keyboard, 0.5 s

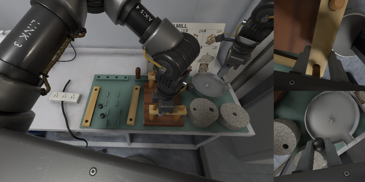R 385 418 397, -1 100 0, 53 0 85, 22. L 100 475 240, 0 100 0, -3 0 -100, 35. Base. Head 12 55. Camera 1379, 0 82 57, 100 0 0

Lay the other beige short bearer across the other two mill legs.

R> x22 L> r1 z13
